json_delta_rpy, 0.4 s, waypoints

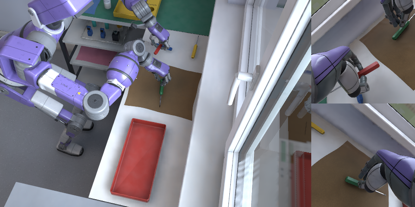R 584 17 810, 5 0 -100, 100 0 5, 5, tips 14 36 123, 20 54 125, 4 57 125, -13 55 122. L 532 209 803, 0 0 -100, -98 21 0, 6, tips 17 -32 107, 18 -61 108, 6 -43 66, -10 -41 59. Camera 758 -858 1970, -12 53 -84, 97 23 1

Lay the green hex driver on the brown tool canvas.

{"right": {"position": {"x": 0.2, "y": 0.1, "z": -0.9}, "rotation": {"roll": 0.0, "pitch": 0.1, "yaw": 0.1}, "grip": 0.00, "thumb": {"thumb_x": 0.4, "thumb_y": 1.8, "thumb_z": 1.5}, "index": {"index_x": 0.5, "index_y": -1.7, "index_z": 0.3}, "middle": {"middle_x": 0.0, "middle_y": -4.4, "middle_z": 0.5}, "ring": {"ring_x": 0.0, "ring_y": -3.5, "ring_z": 0.0}}, "left": {"position": {"x": -0.1, "y": 3.0, "z": 1.4}, "rotation": {"roll": 0.0, "pitch": 0.0, "yaw": 6.1}, "grip": 0.02, "thumb": {"thumb_x": 0.1, "thumb_y": -1.8, "thumb_z": -1.3}, "index": {"index_x": 0.4, "index_y": 3.0, "index_z": -1.3}, "middle": {"middle_x": 0.0, "middle_y": 0.0, "middle_z": 0.5}, "ring": {"ring_x": 0.1, "ring_y": 0.5, "ring_z": 0.4}}}
